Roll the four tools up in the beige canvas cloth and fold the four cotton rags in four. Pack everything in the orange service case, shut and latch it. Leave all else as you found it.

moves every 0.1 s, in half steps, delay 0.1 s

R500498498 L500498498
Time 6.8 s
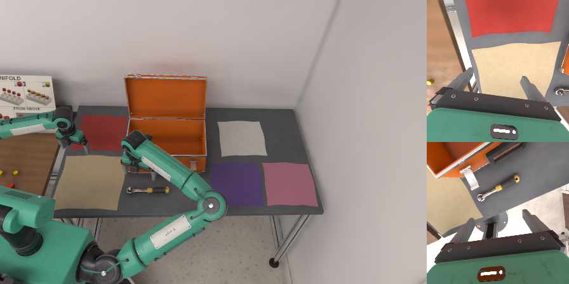C550 R445784435500600499597500476110e518742379 L362804481500600501597501477110e273761456

R500498498500502500500 L500496498500498500500
R500498498500504500500 L502492500500494500500
R500498500500506500500 L506486502500488500500
R500498502500510500495 L510478504500480500500
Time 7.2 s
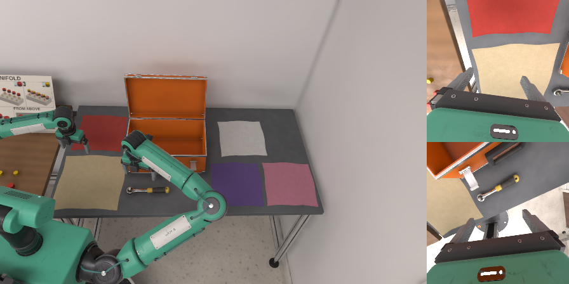C550 R445784435500600499597500474110e518742378 L363803481500600501598501480110e274761457

R502498502500516500500 L512472504500474500500
R504498502500520500497 L514466506500470500500
R504498502502524500500 L516464506500468500500
R506496504502526500497 L516464508500466500500
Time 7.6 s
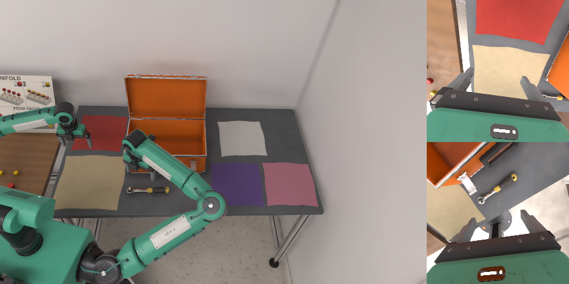C550 R446784436500600499593500462102e518742378 L366796483500600500600500501110e277758457

R506496504500526500500 L516464508500464500500
R504498502500524500497 L516464506502466500500
R502498502500524500500e496492498 L516464508502466500500e522474501
R504496504500524500497 L516464508500466500500e526474501
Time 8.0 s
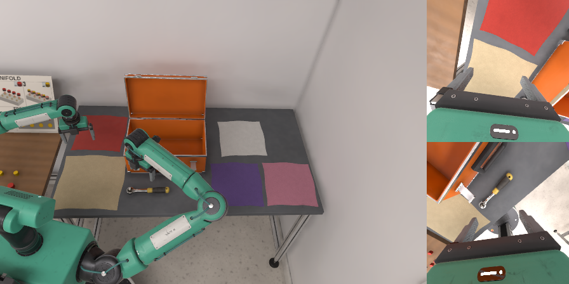C550 R447784437500600499583500445096e518742378 L370789485499600501596500527110e282753458

R504496504500526500500 L514464506500468500500e524478501
R504496504500526500497 L514464506500468500500e524480501
R504496504502526500500 L514464508500466500500e526480501
R504498504502526500497 L516464508500466500500e526478499
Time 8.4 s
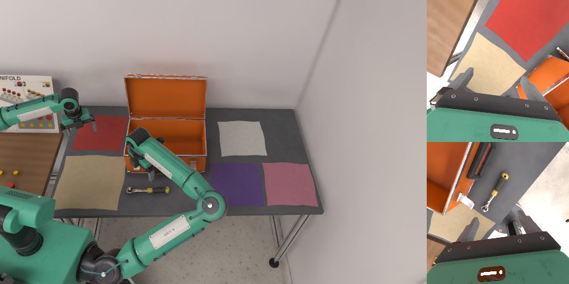C550 R449783438500600499571500429090e518740377 L373781487499600500586501551110e287748458

R504498502500524500500 L516464506500466500500
R504496504500524500497 L516464506500466500500
R504496504500524500500 L516464508502468500500
R504498504500526500497 L516464508502468500500
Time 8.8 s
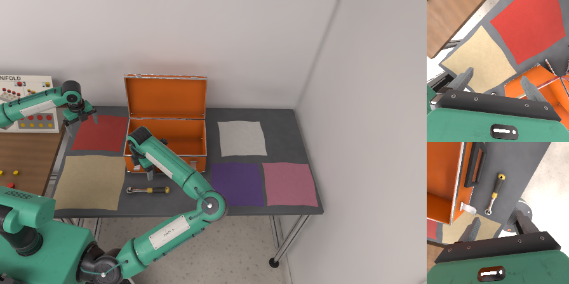C550 R450783440500600500556500417084e517739376 L377773489499600500569501572110e292742457

R504498504500526500500 L514464506500466498500
R504496504500526498497 L514464506500466498500
R504496504500524498500 L514466508500468500500
R504496502502524500497 L516464508500468500500e532468491
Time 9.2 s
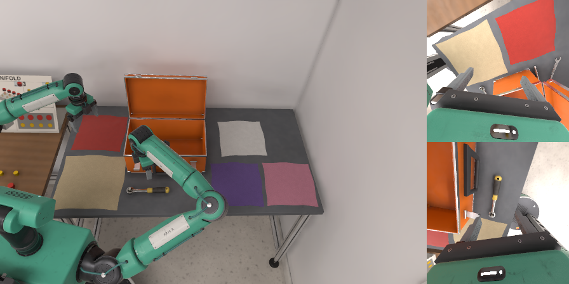C550 R451783441500600499538499408078e517738376 L381766491500600500549500587110e297738456

R504496502502526500500 L516464506500466500500e532464487
R504496502500526500497e496492500 L516464506500466500500e532466485
R504498504500524500500 L514464508500466500500e532464483
R504498504500522500500 L514464508502466500500e534460479
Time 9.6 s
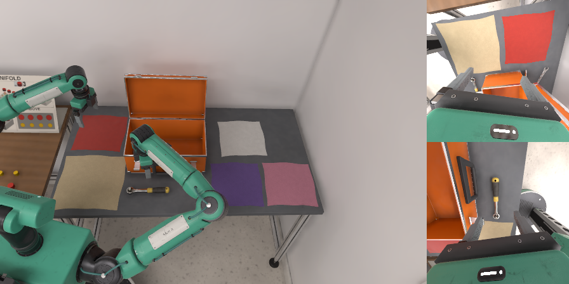C550 R452783442500600500519500402072e517737376 L385758493500600499525501597110e304731453

R502498504500520500500 L514466506502470500500e532468481
R502496502500516500500 L512470504500474500500e532476485
R500496500502512500500 L508478504500480500500e526482489
R500498500502508500497 L504484502502486500500e518490494
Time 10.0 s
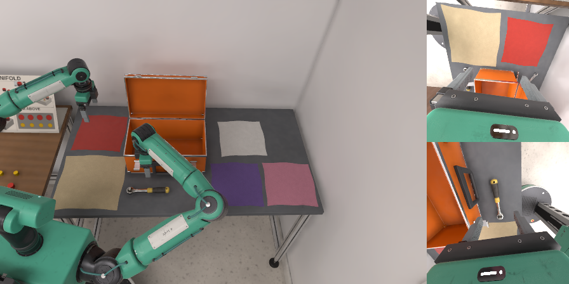C550 R453782443500600500505500400072e516736375 L388751495500600500502500600110e310723449

R498498500500504500500 L500492500e510498498
L498496500500498500500
hold
hold
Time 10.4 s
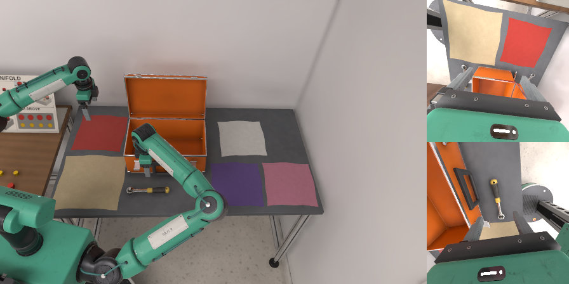C550 R453782443500600500502500400069e516736375 L389750495500600500498500600110e312721448

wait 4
R496496496 L494498496
hold
hold
hold
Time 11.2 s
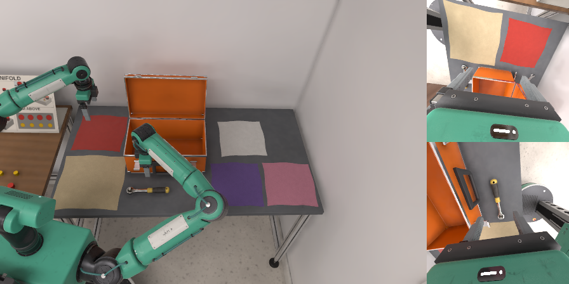C550 R453782443500600500502500400069e516736375 L388750495500600500498500600110e312721447

hold
R498506498500500502500
R500518498500500506497
R502536498500500514500
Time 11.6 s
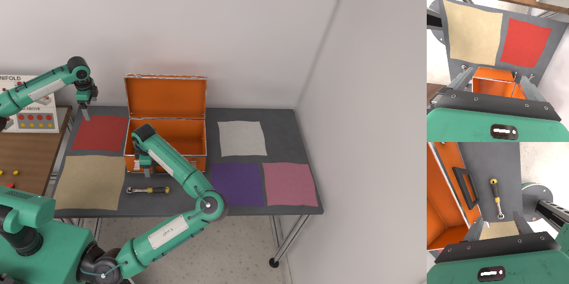C550 R453783443499600500503500400069e517736375 L388750495500600500498500600110e312721447

R504552498500500520496
R506568498499500526500e530552481
R504578498499500528497e530558479
R504580498499500530500e531564477
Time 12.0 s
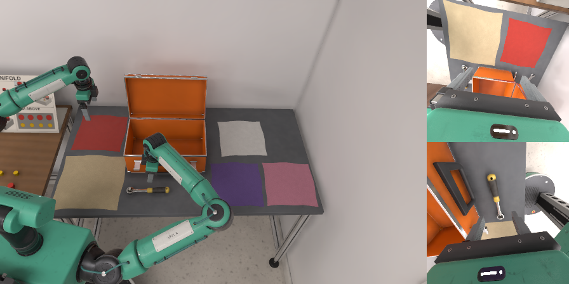C550 R454796443482598499503500400059e522745372 L388750495500600500498500600110e312721448

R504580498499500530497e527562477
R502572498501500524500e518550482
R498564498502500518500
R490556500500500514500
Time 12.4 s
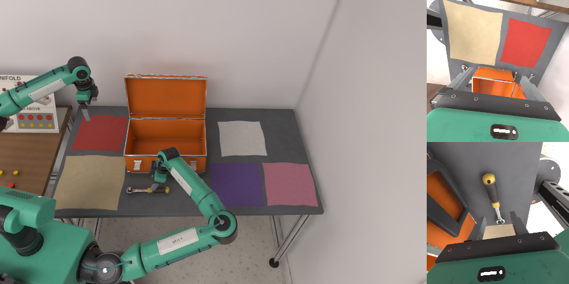C550 R455814443463593499503500400056e528758366 L388750495500600500498500600110e312721447

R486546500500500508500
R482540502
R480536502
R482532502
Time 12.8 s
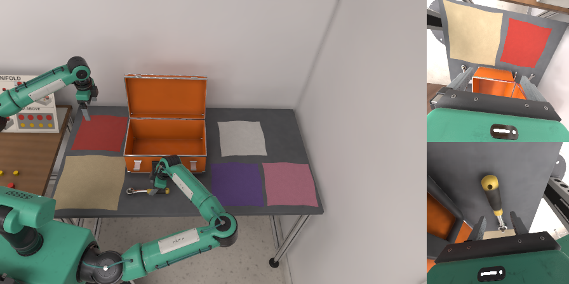C550 R453824443458591499503500400056e529764367 L388750495500600500498500600110e312721448

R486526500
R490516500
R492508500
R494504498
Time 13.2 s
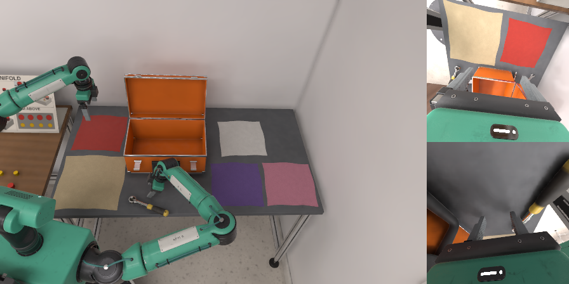C550 R450830443458591499502500400056e528766370 L388750495500600500498500600110e312721448

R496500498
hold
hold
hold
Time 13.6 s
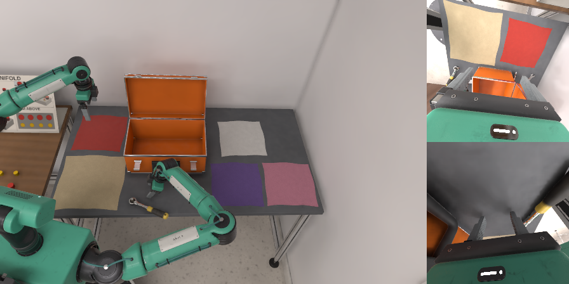C550 R450830443458591499502500400056e528766370 L388750495500600500498500600110e312721447

hold
R500488498e498490502
R502476498500500500505
R504460498
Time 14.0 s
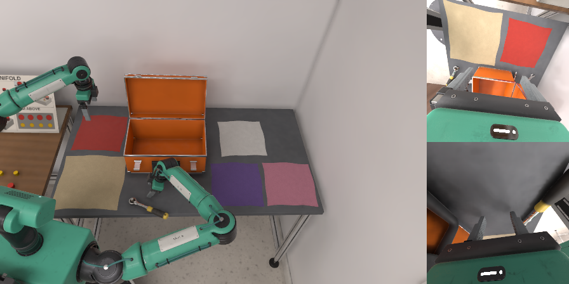C550 R450829443458591499502500400056e528765370 L388750495500600500498500600110e312721448

R506448496500502500507
R504448488500506500500
R505456474500512500500
R503472456500522500500
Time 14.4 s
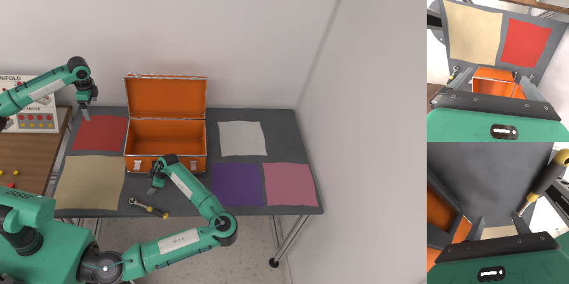C550 R452819442458591501499500400064e529763367 L388750495500600500498500600110e312721448

R503486444500528500500
R503494438500532500500
R501496438500532500500e512512432
R499502442500530500500e509514436
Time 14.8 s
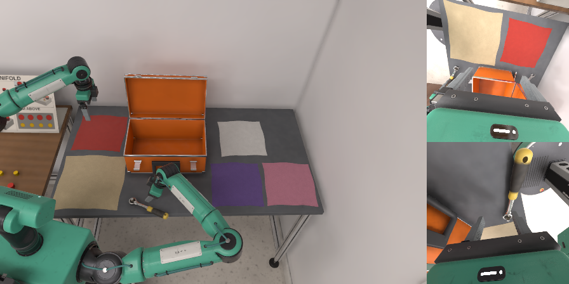C550 R453816430459591510477500403064e532764353 L388750495500600500498500600110e312721448

R499506448500526500500e507518442
R499516464498518500500
R498526482498510500500
R496534492
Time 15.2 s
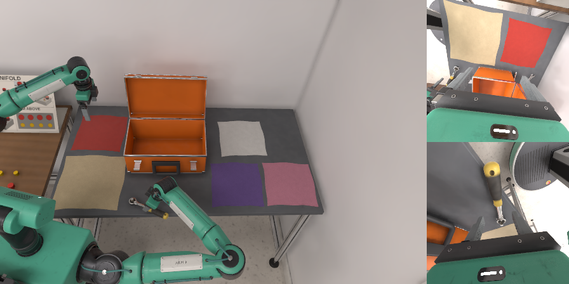C550 R453819420461591517461500408064e534768340 L388750495500600500498500600110e312721448

R494538496
R494536498
R494534498
R496524500
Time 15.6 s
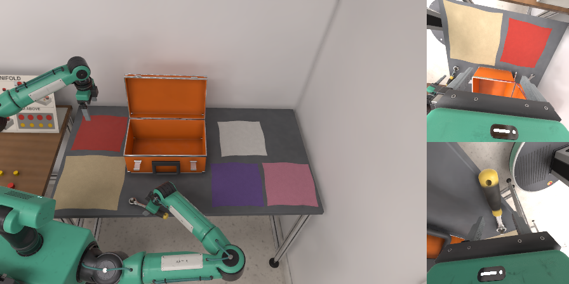C550 R452827420461591517460500408064e534770340 L388750495500600500498500600110e312721448

R498514500
R498504500
R498500498
hold
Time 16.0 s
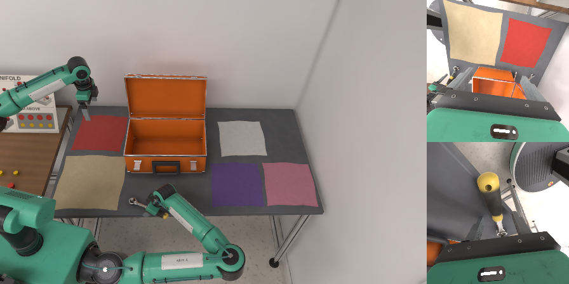C550 R452830420461591517460500408064e534771341 L388750495500600500498500600110e312721448

hold
R498498498500500500460
R498498498500500500460
R498498500500500500460
R498498500500500500460
R496498498500500500476
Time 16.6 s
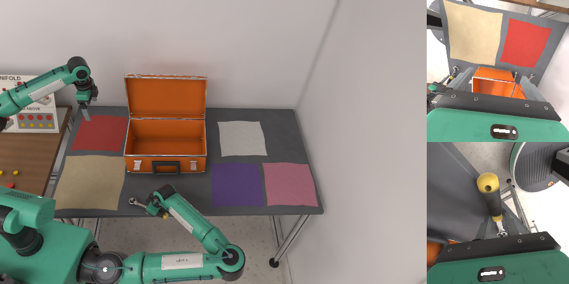C550 R452830420461591517460500408024e534771341 L388750495500600500498500600110e312721448

hold
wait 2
R498494500
R498486500
R496474502
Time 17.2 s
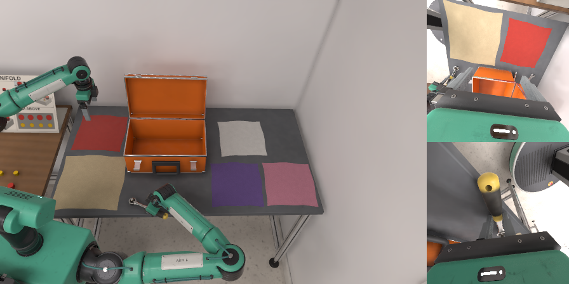C550 R452830420461591516460500408022e534771341 L388750495500600500498500600110e312721448

R494466502
R488460504502498500500
R478458507502494500500e495474526
R464466513500488500500
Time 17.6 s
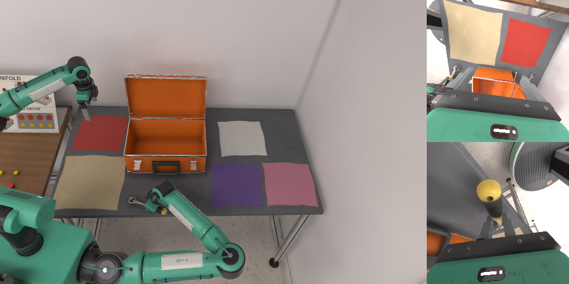C550 R451824421461591517461500408022e534769342 L388750495500600500498500600110e312721448

R448474519500482500500
R431482522500476500500
R423488522502474500500
R419490522502472502500e466466597
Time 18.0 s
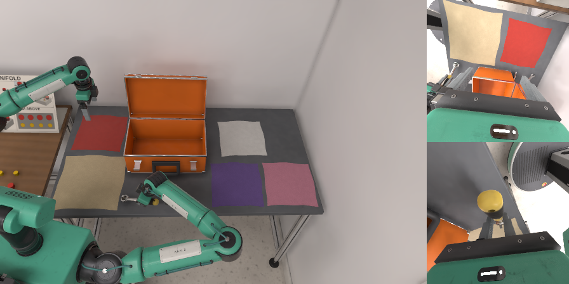C550 R441818425460591511473500404022e531762356 L388750495500600500498500600110e312721448

R419490524500470502500
R421492524500474500500
R423496524500480500500
R425500524502486502500
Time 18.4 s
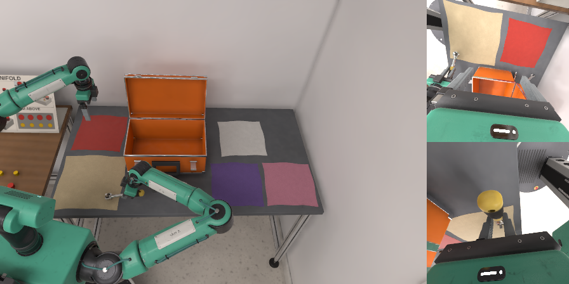C550 R423817430458591502494500400022e523755378 L388750495500600500498500600110e312721448

R427504522502490502500e448488575
R427506522e446486571
R427508524e442490569
R429510524
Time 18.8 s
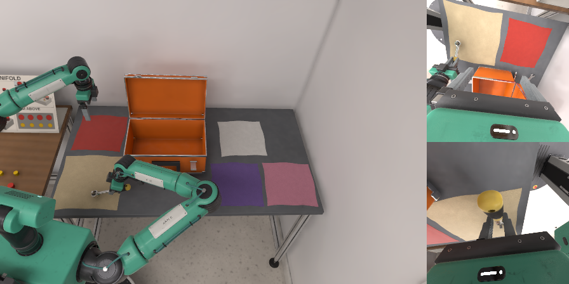C550 R407818436458591499503500400022e512752395 L388750495500600500498500600110e312721448

R431510524
R431510522
R431510522
R438510521e443498547
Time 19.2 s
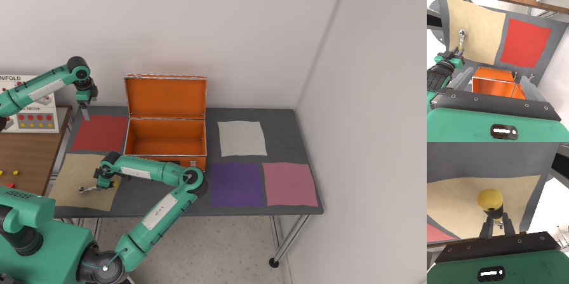C550 R392821442458591499503500400022e499751408 L388750495500600500498500600110e312721447

R450508517
R466504511
R482500506
R492498500
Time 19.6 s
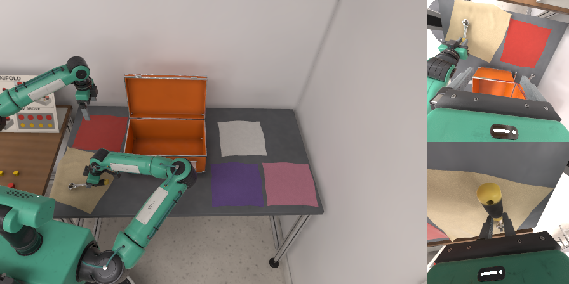C550 R381823446458591499502500400022e489751416 L388750495500600500498500600110e312721448

R498498498
hold
hold
hold
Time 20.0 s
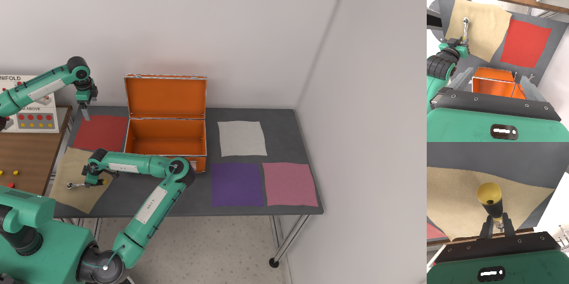C550 R380823446458591499502501400022e488751417 L388750495500600500498500600110e312721448

hold
R502498498
hold
hold
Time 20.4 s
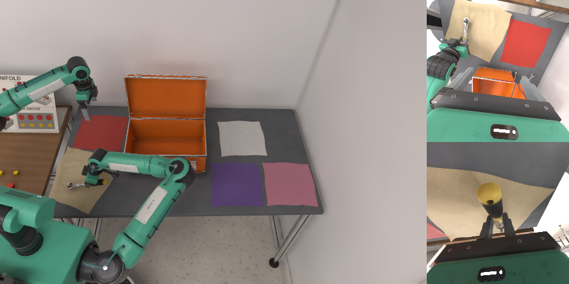C550 R380823446458591499502501400022e488751417 L388750495500600500498500600110e312721448

hold
hold
hold
hold
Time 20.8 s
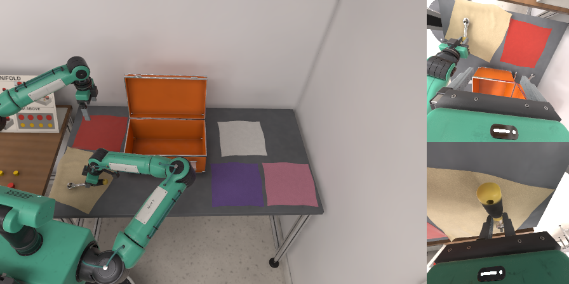C550 R380823446458591499502500400022e488751417 L388750495500600500498500600110e312721448

hold
R500502498
R500504498
R502510498
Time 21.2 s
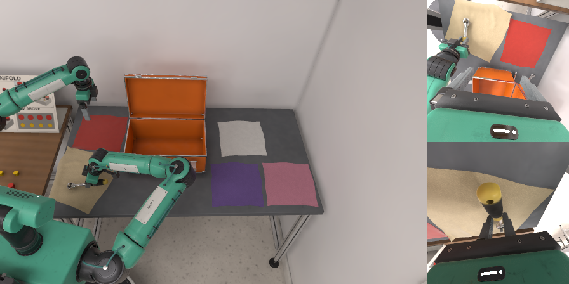C550 R380824446458591499502501400022e488751417 L388750495500600500498500600110e312721448

R502516498
R504518498
R508518500500498500500
R514514500500494500500
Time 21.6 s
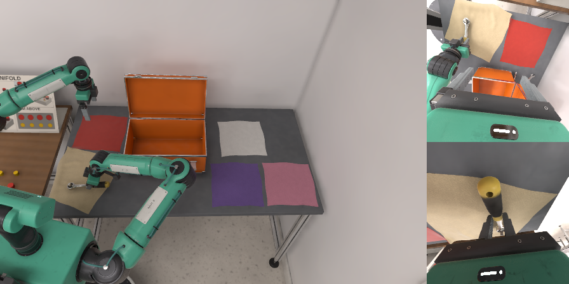C550 R381827446458591499502500400022e489753417 L388750495500600500498500600110e312721448

R518508500500492498500
R522502501500492498500
R524500503500490500500
R526498503500488500500
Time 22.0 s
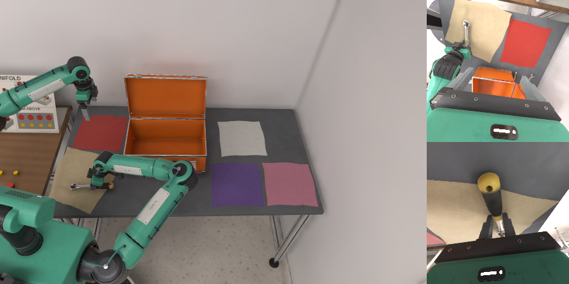C550 R384830447458591497508500400022e491756416 L388750495500600500498500600110e312721448

R524498503500488498500
R522498503500490498500
R518498500500492500500
R512498500500494500500
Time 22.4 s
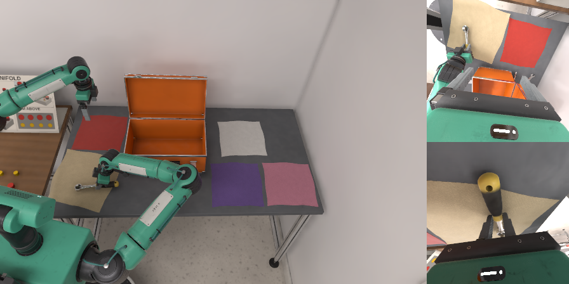C550 R390830448459591493516500401022e495759414 L388750495500600500498500600110e312721448

R508498500
hold
hold
hold
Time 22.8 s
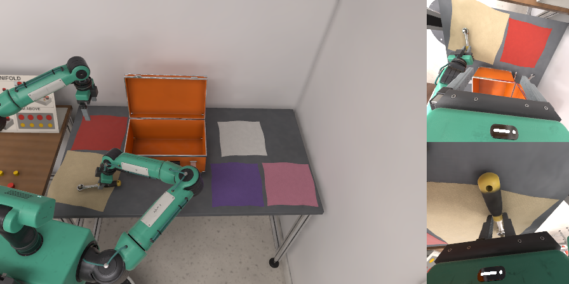C550 R392830448459591492519500402022e497760413 L388750495500600500498500600110e312721448

hold
R502498498500498500500
R506498500500496500500
R510498500500494500500e502500498
R514498500500492500500
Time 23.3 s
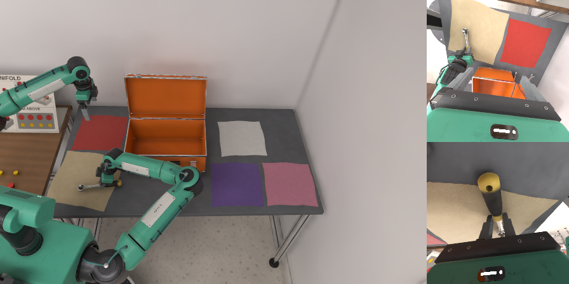C550 R393830448459591491521500402022e497760413 L388750495500600500498500600110e312721448

R518496502502492500500
R522496503502490500500
R524498503500488500500
R524498503500488500500
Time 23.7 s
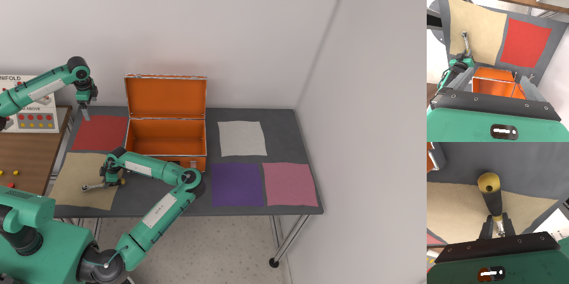C550 R397830449459591488528500404022e499761412 L388750495500600500498500600110e312721448

R520498502500490500500
R516498502500492500500
R510498502
R506498500500498498500
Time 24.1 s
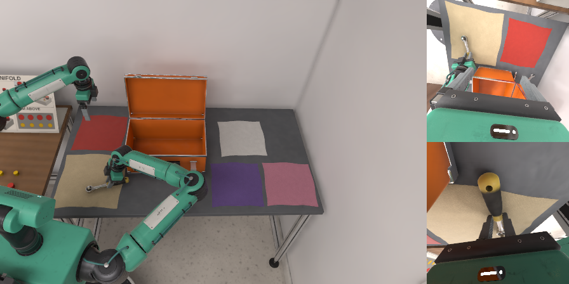C550 R401830450460590485535500406022e501763410 L388750495500600500498500600110e312721448

hold
hold
R500498498500498500522
hold
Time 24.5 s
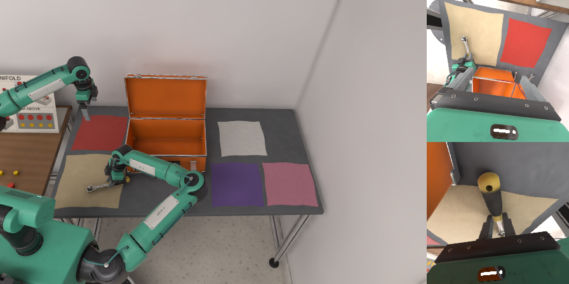C550 R402830450461591485535500406022e501763410 L388750495500600500498500600110e312721448

hold
hold
hold
hold
R496498498502500496500
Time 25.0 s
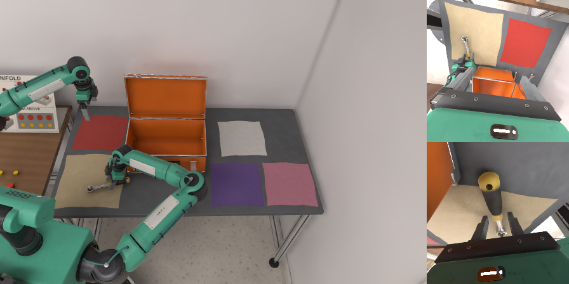C550 R402830450461591484536500407044e501763410 L388750495500600500498500600110e312721448

R492498496504502490500
R488498494508502482500
R482498494511500474500
R480498492511500470500
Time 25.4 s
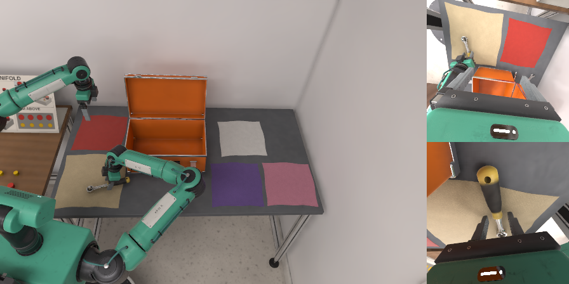C550 R400830449470595489535500406044e498759412 L388750495500600500498500600110e312721448

R480500492511500470500
R480504492511500470500e435452527
R480504492511500474500
R486504492508500480500
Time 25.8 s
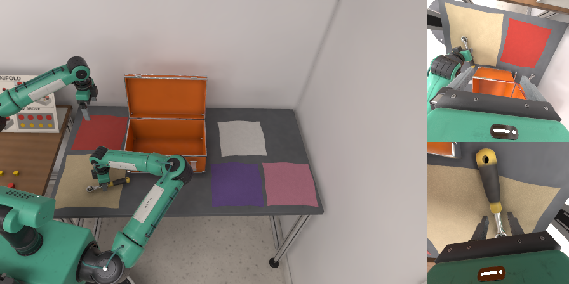C550 R396830448492600497535500406044e485748418 L388750495500600500498500600110e312721447

R492502494506500488500
R496500496502500494500
hold
hold
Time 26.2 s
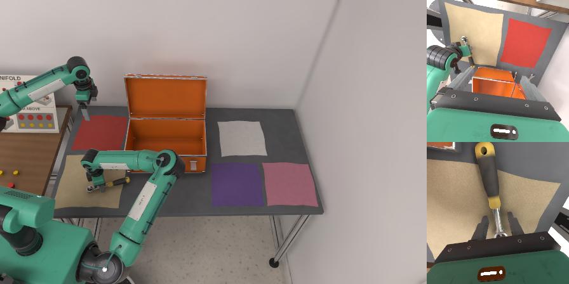C550 R394831447500600500535500406044e478744420 L388750495500600500498500600110e312721447

hold
R500498498500500500460
R500498498500500500460
R500500498500500500460
R500500498500500500478
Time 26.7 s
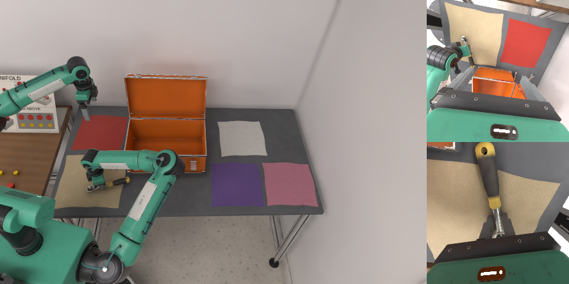C550 R394831447500600500535500406015e477744420 L388750495500600500498500600110e312721447

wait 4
R500494498
R500490498
R500480498
R500470498
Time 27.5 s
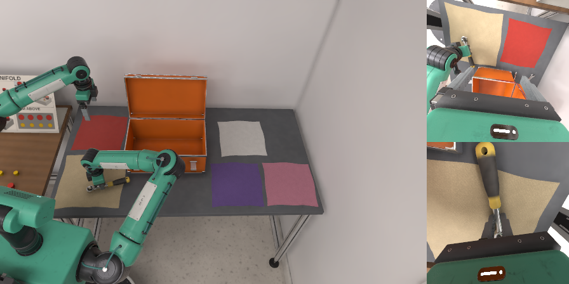C550 R395830447500600500535500406015e478744420 L388750495500600500498500600110e312721447

R500466498
R498468498
R498474498
R500484498
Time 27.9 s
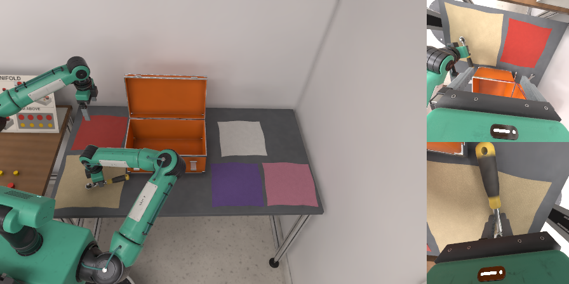C550 R394824447500600500535500406015e478741419 L388750495500600500498500600110e312721447

R500492498
hold
hold
R492498498500504500500
